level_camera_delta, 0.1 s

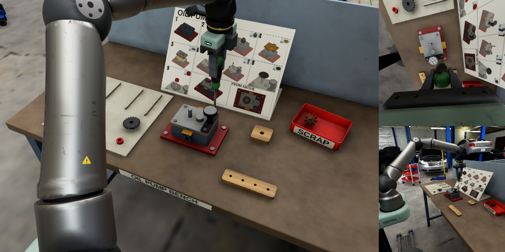R 69 495 724, 0 100 0, 53 0 85, 33. Camera 741, -1 70 71, 100 1 0

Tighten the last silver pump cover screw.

R500502501500556500468
